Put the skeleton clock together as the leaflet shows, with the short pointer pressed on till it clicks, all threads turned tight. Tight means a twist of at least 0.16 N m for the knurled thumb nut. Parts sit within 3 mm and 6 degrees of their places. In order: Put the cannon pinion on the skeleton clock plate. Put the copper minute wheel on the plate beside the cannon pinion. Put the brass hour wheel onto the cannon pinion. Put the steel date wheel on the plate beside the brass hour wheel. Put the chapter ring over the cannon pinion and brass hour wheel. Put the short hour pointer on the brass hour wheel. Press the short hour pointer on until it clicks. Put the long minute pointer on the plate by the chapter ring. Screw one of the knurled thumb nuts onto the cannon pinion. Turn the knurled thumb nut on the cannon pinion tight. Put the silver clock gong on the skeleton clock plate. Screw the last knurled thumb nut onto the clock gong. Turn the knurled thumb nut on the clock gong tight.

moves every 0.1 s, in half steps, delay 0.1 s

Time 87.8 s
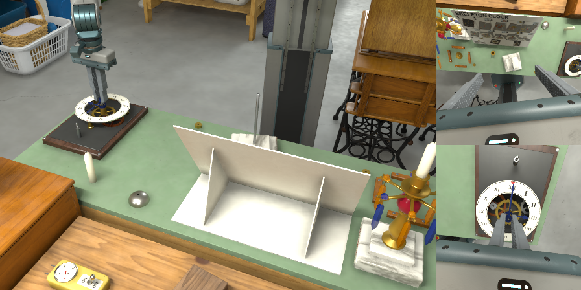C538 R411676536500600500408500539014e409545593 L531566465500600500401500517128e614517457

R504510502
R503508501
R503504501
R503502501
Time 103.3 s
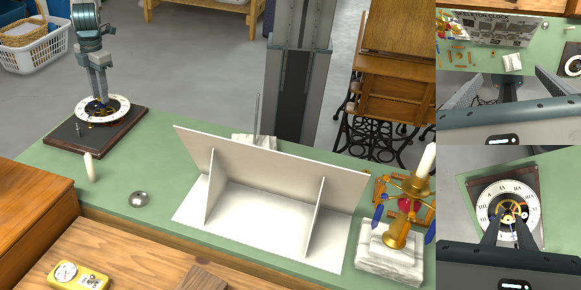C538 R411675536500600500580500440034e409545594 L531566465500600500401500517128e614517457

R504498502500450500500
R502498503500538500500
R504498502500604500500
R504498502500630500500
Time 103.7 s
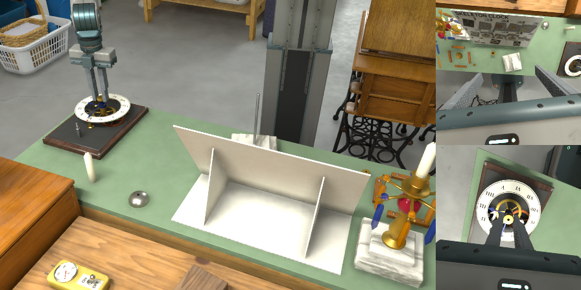C538 R411675536500600500597500474023e409545594 L531566465500600500401500517128e614517457

R504498502500634500494
R504498502500634500500
R504498502500634500500
R503498501500634500500
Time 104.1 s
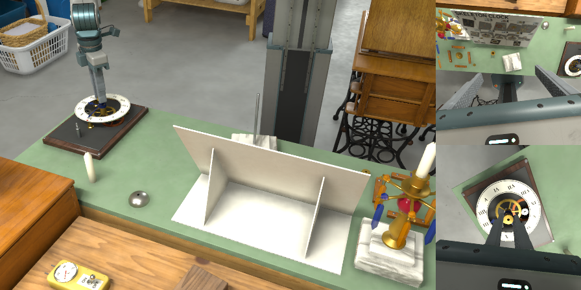C538 R411675536500600500547500412023e409544594 L531566465500600500401500517128e614517457

R504498499500634500500
R504498499500632500500
R504498499500632500500
R504498499500632500500
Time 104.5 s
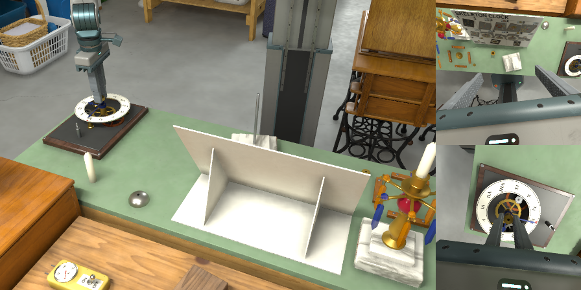C538 R411675536500600500466500406023e409544594 L531566465500600500401500517128e614517457

R504498499500634500500
R504498499500634500500
R504498499500634500500
R504498499500632500500
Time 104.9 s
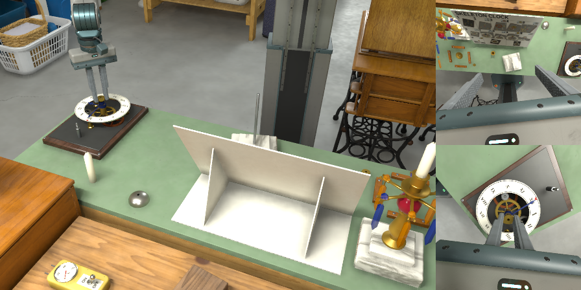C538 R411675536500600500404500471023e409544594 L531566465500600500401500517128e614518457

R503498501500632500500
R503498501500634500500
R502498499500634500500
R502498499500634500500
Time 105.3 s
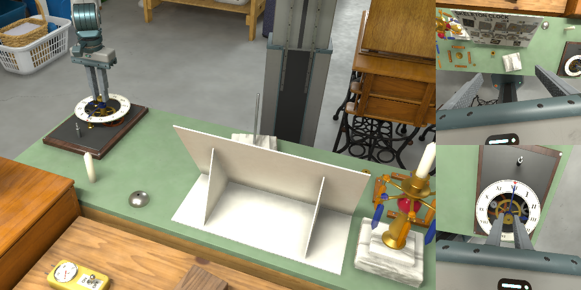C538 R411675536500600500409500542023e409545594 L531566465500600500401500517128e614518457

R502498499500632500500
R502498499498632501500
R502498499498634501500
R503498501500634500500
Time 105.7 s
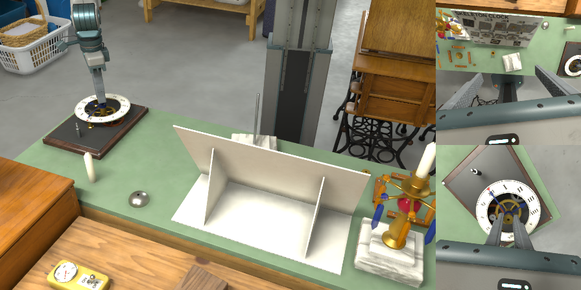C538 R411675536500600500470500595023e409545594 L531566465500600500401500517128e614518457

R503498501500634500500
R503498501500632500500
R503498501500632500500
R503498501500628500500
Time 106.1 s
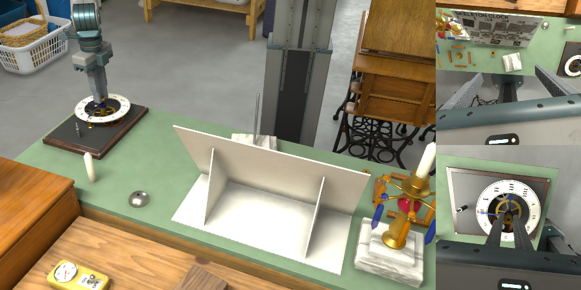C538 R411675536500600500551500586023e409545594 L531566465500600500401500517128e614518457

R503498501500592500500
R503498501500548500500
hold
hold
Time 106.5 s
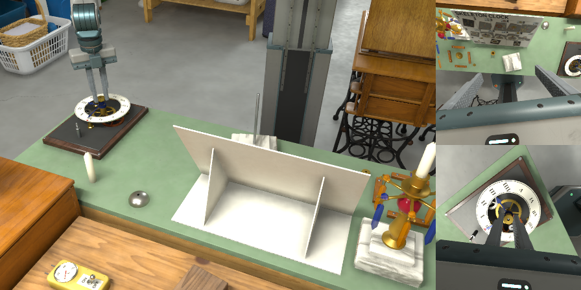C538 R411675536500600500591500542023e409545594 L531566465500600500401500517128e614518457

hold
R503498501500454500511
R503498501500408500500
R502498503500374500500
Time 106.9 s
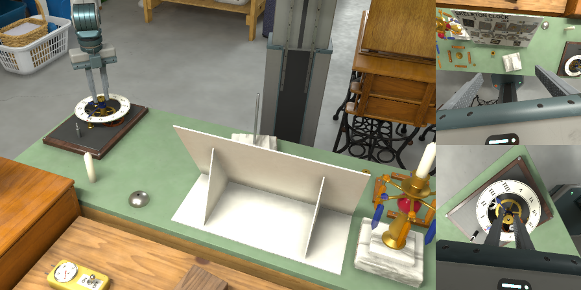C538 R411675536500600500588500547034e409545593 L531566465500600500401500517128e614518457

R502496503500368500500
R502496503500366500500
R502498503500368500500
R502498503500368500500
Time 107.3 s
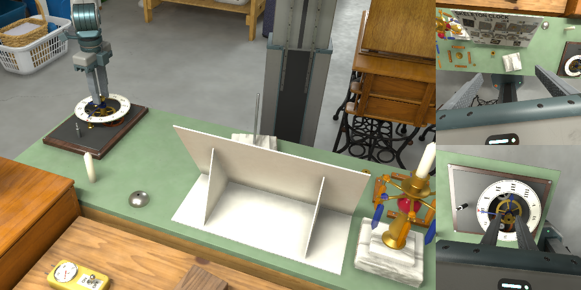C538 R411675536500600500528500596034e409545593 L531566465500600500401500517128e614517457

R501498502500368500500
R503498501500366500500
R503498501498366501500
R503498501498366501500
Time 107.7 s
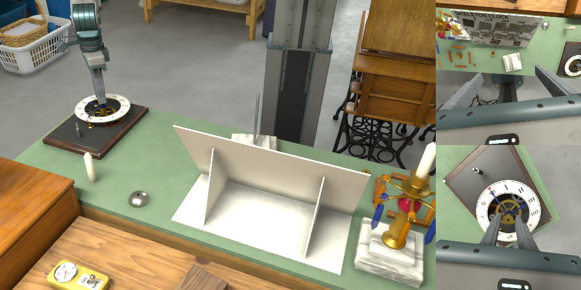C538 R411675536500600500448500585034e409545593 L531566465500600500401500517128e614517457

R501496502498368501500
R501496502501368502500
R502498503501368502500
R504498502500366500500
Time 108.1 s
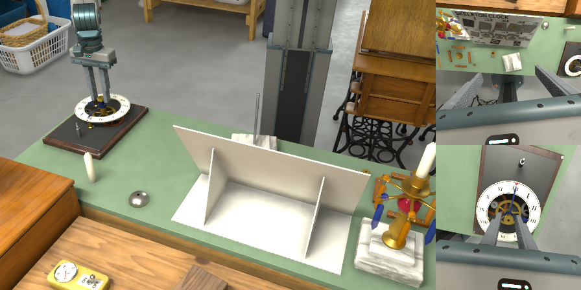C538 R411675536500600500402500519034e409544594 L531566465500600500401500517128e614517457

R504498502500366500500
R501496502500366500500
R501496502500368500500
R503498501500368500500
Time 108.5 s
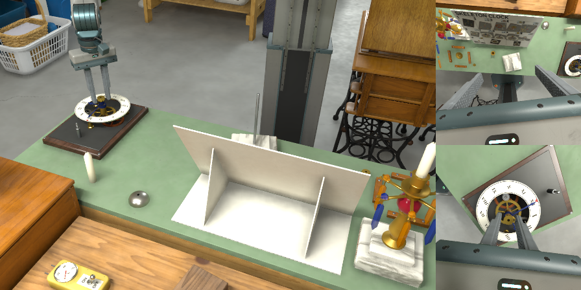C538 R412675536500600500420500440034e409545593 L531566465500600500401500517128e614517457

R503498501498368501500
R503498501498366501500
R501498502500366500500
R502498503500366500500
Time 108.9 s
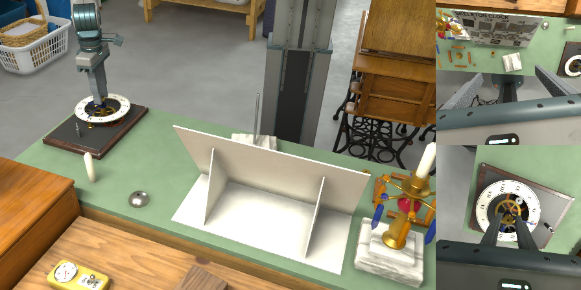C538 R411675536500600500501500400034e409545593 L531566465500600500401500517128e614517457

R502498503500368500500
R503496501500368500500
R503496501500368500500
R503498501500366500500
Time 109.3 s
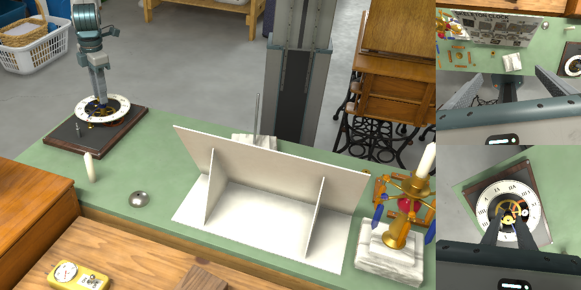C538 R411675536500600500574500433034e409545593 L531566465500600500401500517128e614517457

R501498502499382498484
R503498501499458498500
R501496502500546500500
R503498501501608502500
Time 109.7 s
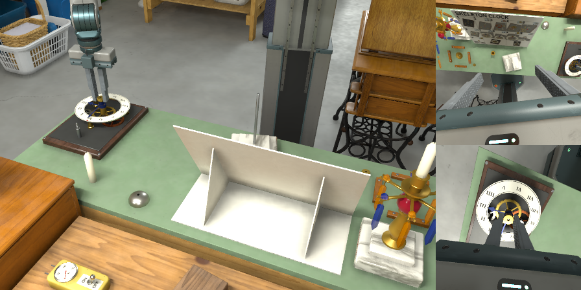C538 R411675536501600500599499483023e409545593 L531566465500600500401500517128e614517457

R503498501500630500500
R503498501498634501494
R503498501498634501500
R503498501500634500500
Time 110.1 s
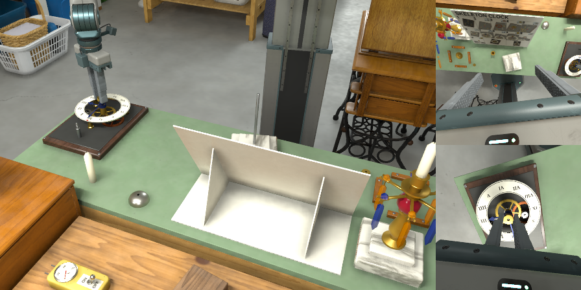C538 R411675536501600500563500422023e409545593 L531566465500600500401500517128e614517457

R503498501500632500500
R503498501500632500500
R503498501500632500500
R503498501500634500500
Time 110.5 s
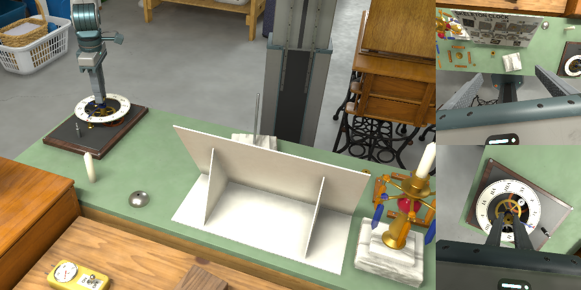C538 R411676536500600500475500403023e409544594 L531566465500600500401500517128e614518457

R504498499500634500500
R504498499500634500500
R504498499500632500500
R503498501500632500500
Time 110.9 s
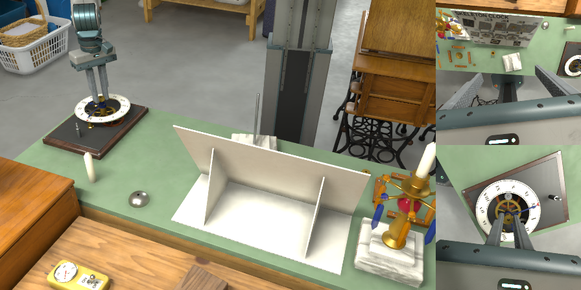C538 R411676536500600500416500445023e409544593 L531566465500600500401500517128e614518457

R503498501500634500500
R503498501500634500500
R503498501500634500500
R503498501500632500500
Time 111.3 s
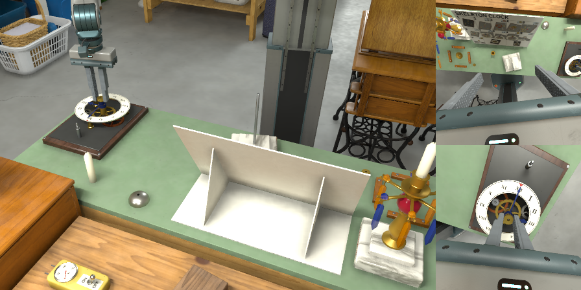C538 R411676536500600500406500535023e409545593 L531566465500600500401500517128e614518457

R503498501500632500500
R503498501500634500500
R503498501500634500500
R503498501500634500500
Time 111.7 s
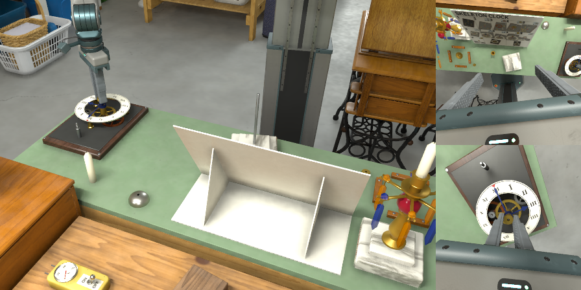C538 R411676536500600500453500588023e409545593 L531566465500600500401500517128e614518457

R503498501500632500500
R503498501500632500500
R503498501500634500500
R503498501500634500500
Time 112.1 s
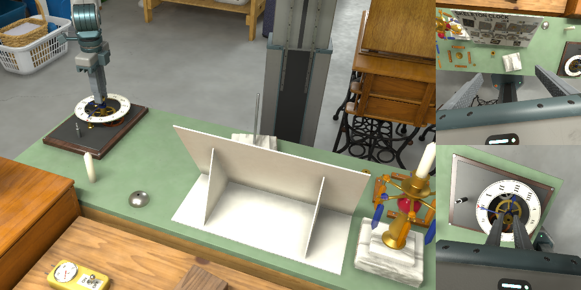C538 R411676536500600500533500594023e409545593 L531566465500600500401500517128e614518457

R503496501500626500500
R503496501500586500500
R503496501500542500500
hold
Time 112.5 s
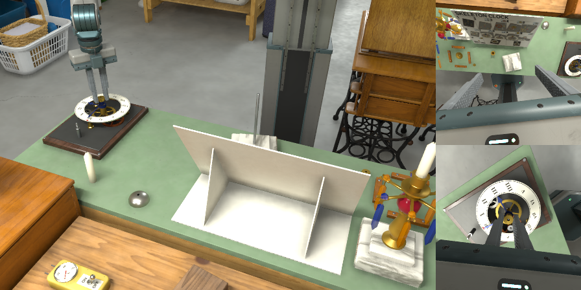C538 R411676536500600500589500546023e409545593 L531566465500600500401500517128e614518457

R503496501500502500500
hold
R503496501500494500511
R503496501500454500500
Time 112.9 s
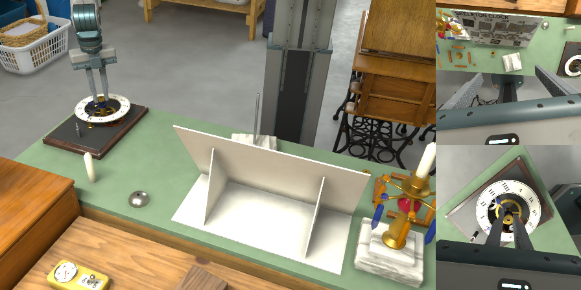C538 R411676536500600500591500542033e409545593 L531566465500600500401500517128e614517457

R502498503500410500500
R502498503500380500500
R502498503500370500500
R501498502500368500500
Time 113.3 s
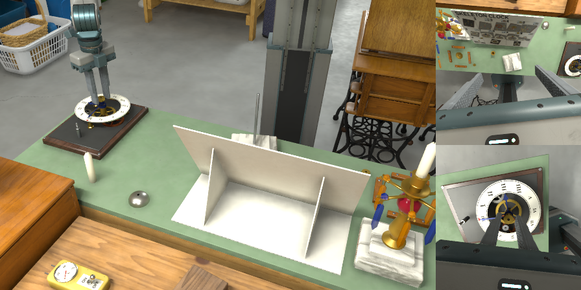C538 R411676536500600500556500583034e409545593 L531566465500600500401500517128e614517457

R501498502500366500500
R503498501500366500500
R503496501500366500500
R504498502500368500500
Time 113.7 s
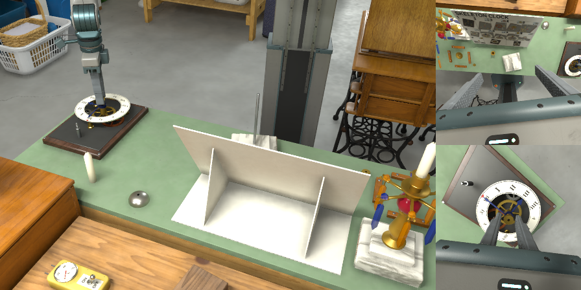C538 R411676536500600500476500597034e409545593 L531566465500600500401500517128e614517457

R502498503500368500500
R502498503500366500500
R501496502498366501500
R501496502498366501500
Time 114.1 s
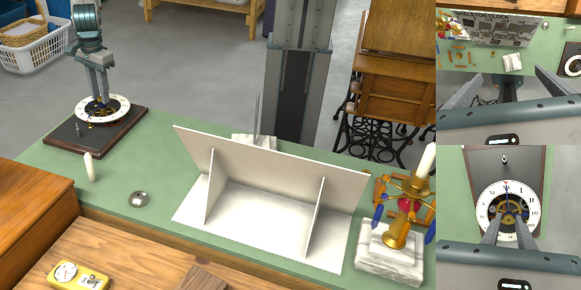C538 R411676536500600500408500538034e409545593 L531566465500600500401500517128e614517457

R503498501500368500500
R504498502500368500500
R504498502500368500500
R501498502500366500500
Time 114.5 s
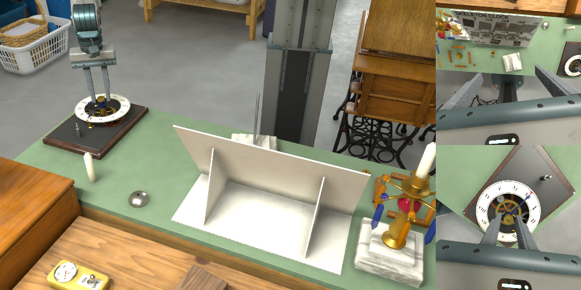C538 R412676536500600500409500458034e409545593 L531566465500600500401500517128e614517457

R501498502500366500500
R501498502498366501500
R503496501498368501500
R503496501498368501500
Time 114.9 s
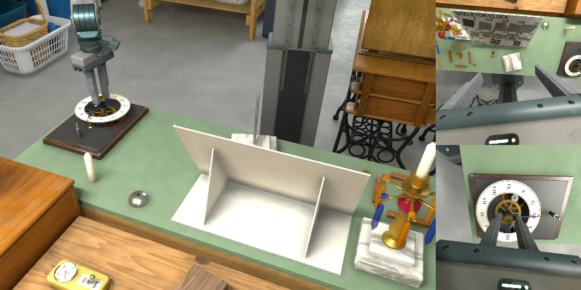C538 R411676536500600500461500408034e409545593 L531566465500600500401500517128e614517457

R503496501500368500500
R501498502500366500500
R501498502500366500500
R502498503500366500500
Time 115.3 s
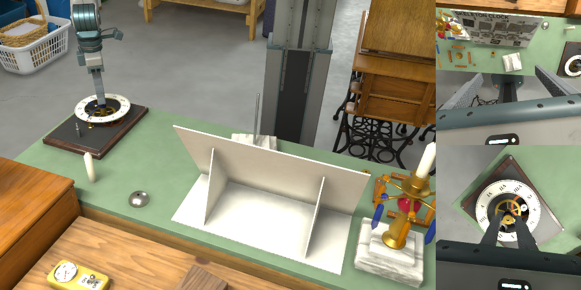C538 R411676536500600500541500409034e409545593 L531566465500600500401500517128e614517457

R504498502500368500500
R504498502500368500500
R503498501498382501484
R501496502498458501500
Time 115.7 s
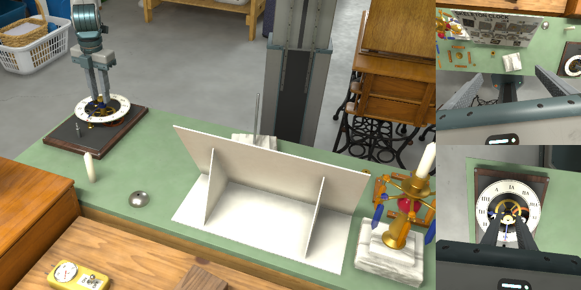C538 R411676536500600501595500469034e409545593 L531566465500600500401500517128e614517457

R501496502500546500500
R504496502500610500500
R504496502500630500500
R504496502500634500493
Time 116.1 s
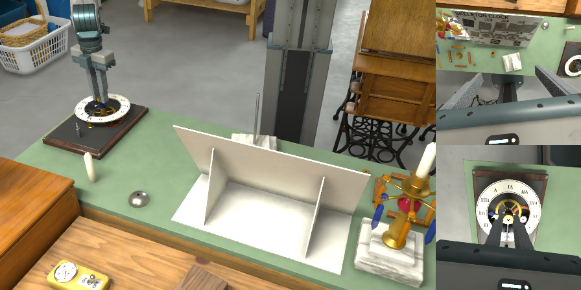C538 R411676536500600500584500445023e409545593 L531566465500600500401500517128e614518457

R504496502500634500504
R504496502500634500500
R506496501500632500500
R506496501500632500500
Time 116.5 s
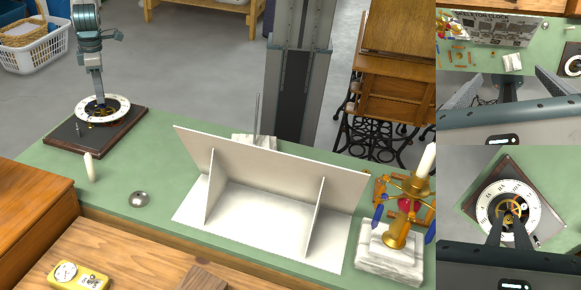C538 R411676536500600500505500400023e409545593 L531566465500600500401500517128e614517457

R504496499500632500500
R504496499500634500500
R504496499500634500500
R504496499500634500500
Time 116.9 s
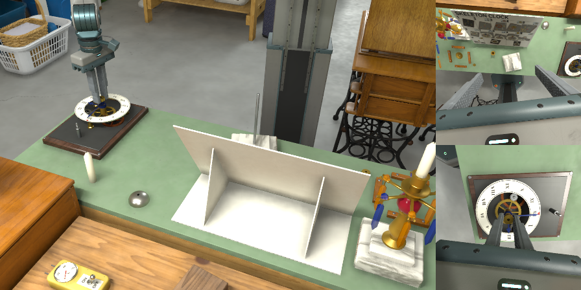C538 R411676536500600500438500422023e409545593 L531566465500600500401500517128e614517457

R504496499500634500500
R504496499500632500500
R504496499500632500500
R503496498498634501500
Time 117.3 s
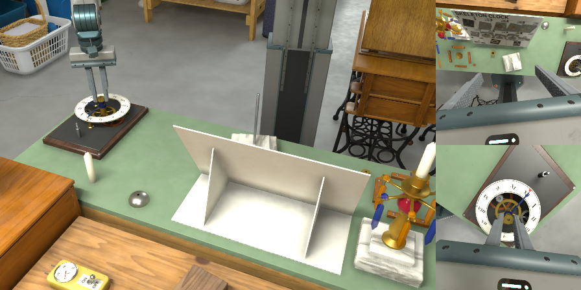C538 R411676536500600501400500493023e409545593 L531566465500600500401500517128e614518457

R503496498498634501500
R502496499498634501500
R502496499498632501500
R502496499498632501500
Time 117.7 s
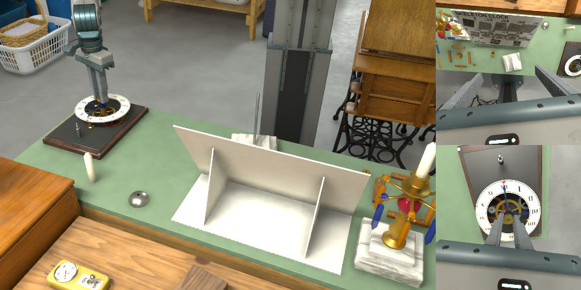C538 R411676536500600501428500570023e409545593 L531566465500600500401500517128e614518457

R502496499500634500500
R502496499500634500500
R502496499500634500500
R502496499498632501500
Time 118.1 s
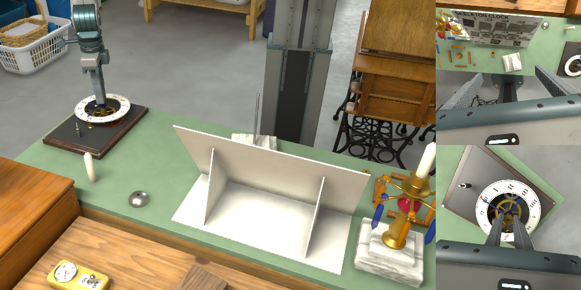C538 R412676536500600501503499600023e409545593 L531566465500600500401500517128e614518457

R501496502498632501500
R501496502501634502500
R501496502500626500500
R501496502500588500500
